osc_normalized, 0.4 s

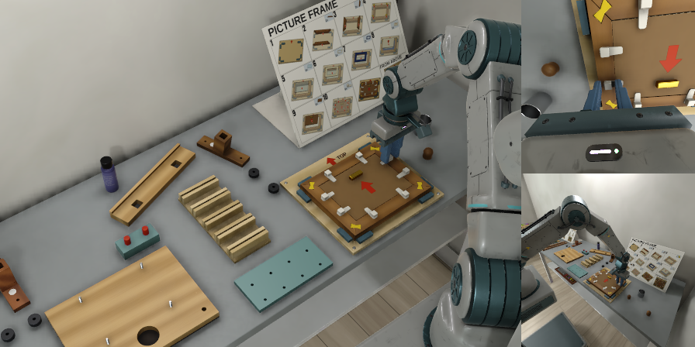R 543 -279 46, 0 0 -100, -2 100 0, 22. Base. Camera -223 643 1224, 55 -40 -73, -58 -81 0

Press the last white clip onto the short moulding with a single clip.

[-0.043, 0.110, 0.312, 0.000, 0.000, 0.000, -0.18, 0.000, 0.000, 0.000]
